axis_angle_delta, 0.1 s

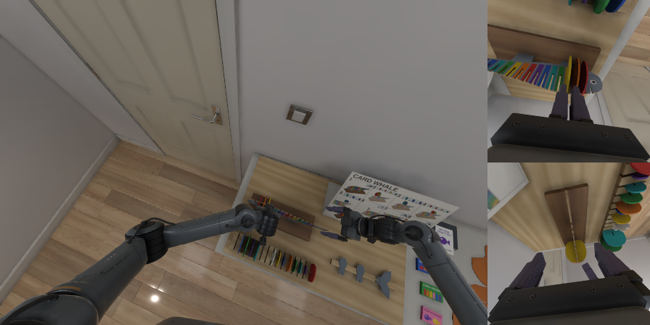R 349 -323 223, 15 60 -79, -97 24 -1, 94. L 362 -73 192, 34 -6 -94, 24 97 2, 11. Base. Camera 218 7 1040, 39 5 -92, 13 -99 0

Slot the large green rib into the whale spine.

right position: 0.0 0.0 0.0
left position: -3.9 1.7 0.2; rotation: -0.12 0.99 -0.01 0.5
base: 0.0 0.0 0.0
